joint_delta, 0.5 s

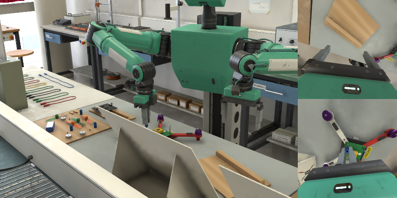R joints 108 19 -111 99 -75 73 -25, 557 -22 88, 0 0 -100, -99 -16 0, 11. L joints 105 63 -97 102 98 -95 -143, 564 384 171, 0 0 -100, -3 -100 0, 110. Torso joints 594. Base. Camera 1688 825 680, -76 -56 -33, -58 81 -4

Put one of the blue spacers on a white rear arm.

R477496487499476481507489
